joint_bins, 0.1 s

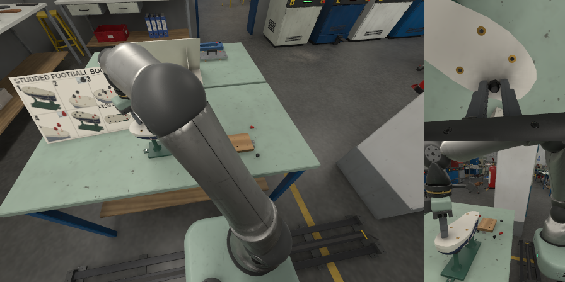R joints -51 31 -22 81 12 71 171, 499 339 180, 0 0 -100, -60 80 0, 17. Torso joints 448. Camera 6 138 632, 60 -10 -79, -16 -99 0

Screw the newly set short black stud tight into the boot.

128 128 128 128 128 128 128 73 128
